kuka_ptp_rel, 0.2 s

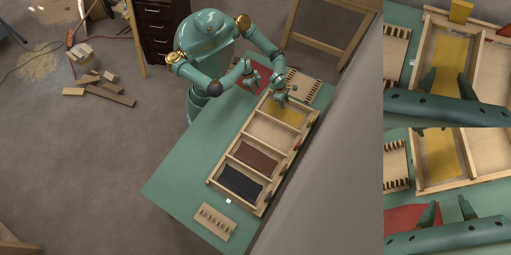R joints 104 -7 -104 106 88 -92 125, 404 129 924, 45 18 -88, 37 -93 0, 49. L joints 61 26 -44 99 83 -136 114, 587 204 923, 38 15 -91, 37 -93 0, 49. Torso joints 285. Base. Camera 1088 -656 2396, -42 18 -89, 55 83 -9

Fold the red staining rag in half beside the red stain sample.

R: PTP_REL {A1 0.14, A2 -0.06, A3 -0.01, A4 0.26, A5 0.05, A6 -0.14, A7 0.36}
L: PTP_REL {A1 -0.02, A2 0.13, A3 -0.04, A4 0.42, A5 0.30, A6 -0.32, A7 0.44}
SET_base({forward -19.2, left 5.8, turn_left -0.07})
